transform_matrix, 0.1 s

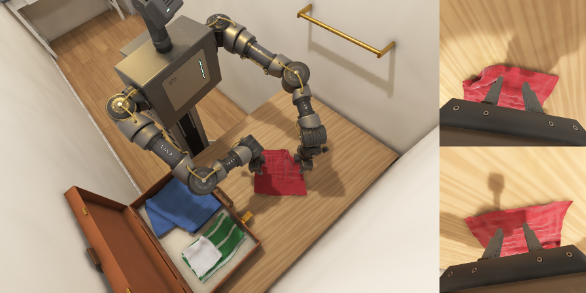R 469 26 835, 21 15 -97, -58 81 0, 41. L 615 147 843, -4 -3 -100, 67 -74 0, 41. Base. Camera 749 -359 1927, -41 28 -87, 74 66 -14
right matrix: -0.785 -0.583 0.210 0.469 -0.564 0.812 0.149 0.026 -0.257 -0.002 -0.966 0.835; gripper: 0.041
left matrix: 0.743 0.669 -0.036 0.615 0.668 -0.743 -0.034 0.147 -0.050 0.001 -0.999 0.843; gripper: 0.041
base: 0.000 0.000 0.000

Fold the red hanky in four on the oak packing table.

right matrix: -0.787 -0.579 0.210 0.469 -0.560 0.815 0.148 0.027 -0.257 -0.001 -0.966 0.833
left matrix: 0.743 0.668 -0.036 0.614 0.668 -0.744 -0.034 0.146 -0.050 0.001 -0.999 0.841
